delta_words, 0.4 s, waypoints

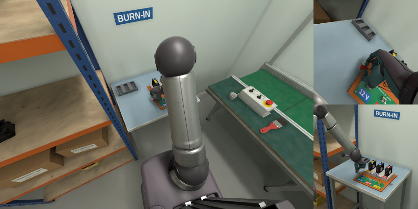R -8 671 538, -3 100 -3, -67 0 75, 2, tips 18 34 106, 20 57 108, 6 45 63, -10 42 56, -22 42 51. Base. Camera 707, 0 80 59, 100 0 0

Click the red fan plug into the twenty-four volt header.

R right 31 up 16 near 5 tipaway 13 ccw 14 tipright 2 close 2t501506498i501492496m500500500r500501499l500500500 B500500500
